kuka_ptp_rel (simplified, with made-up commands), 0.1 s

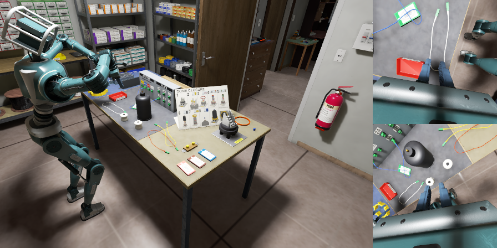R joints 135 67 -111 127 -80 86 83, 392 -259 333, 33 1 -94, -39 -91 -15, 20. L joints 115 36 -119 111 -79 58 -23, 445 102 196, 13 -18 -97, -99 2 -13, 20. Torso joints 418. Base. Camera -190 -1472 884, 58 60 -55, 73 -68 3

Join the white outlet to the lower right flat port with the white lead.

R: PTP_REL {A1 0.05, A2 -0.01, A3 0.04, A4 -0.04, A5 0.07, A6 0.06, A7 -0.02}
L: PTP_REL {A1 -3.55, A2 -3.73, A3 0.60, A4 -4.64, A5 1.36, A6 -1.53, A7 -2.34}
